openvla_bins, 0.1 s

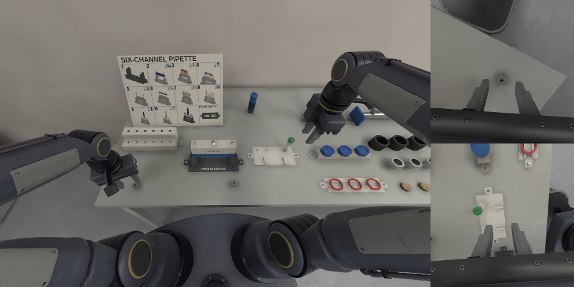R 294 -26 540, 0 57 82, 1 82 -57, 30. L -290 130 578, 0 57 82, -93 31 -21, 42. Base. Head -6 55. Camera 1407, 0 -57 -82

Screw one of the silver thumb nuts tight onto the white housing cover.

128 128 128 128 128 128 69 127 130 137 128 128 128 98 128 128 128 128 128
